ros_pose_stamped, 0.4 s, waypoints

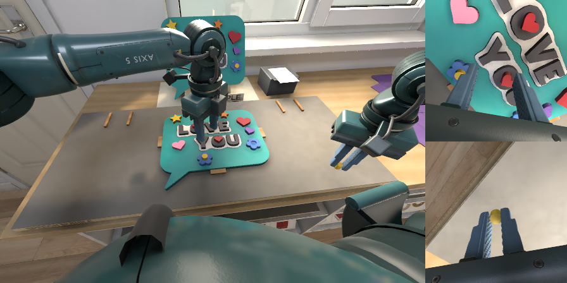R 238 -371 66, 0 0 -100, 70 72 0, 13. L 417 -100 78, 0 -1 -100, 61 -79 1, 45. Base. Head -16 48. Camera 105 -23 390, 64 -19 -74, -28 -96 0
right_pose: {position: {x: 0.2378, y: -0.3714, z: 0.0664}, orientation: {x: 0.377, y: 0.926, z: -0.001, w: 0.000}}
right_gripper: {position: 0.0134}
left_pose: {position: {x: 0.4168, y: -0.0995, z: 0.0782}, orientation: {x: 0.947, y: 0.321, z: 0.000, w: 0.004}}
left_gripper: {position: 0.0450}
base: {forward: 0.0000, left: 0.0000, turn_left: 0.000}
head: {pan: -0.286, tilt: 0.837}

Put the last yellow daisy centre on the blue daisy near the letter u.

right_pose: {position: {x: 0.2987, y: -0.3059, z: 0.0664}, orientation: {x: 0.375, y: 0.927, z: 0.000, w: 0.001}}
right_gripper: {position: 0.0086}
left_pose: {position: {x: 0.4287, y: 0.0117, z: 0.0982}, orientation: {x: 0.947, y: 0.321, z: -0.002, w: 0.003}}
left_gripper: {position: 0.1030}
base: {forward: -0.0009, left: 0.0000, turn_left: 0.000}
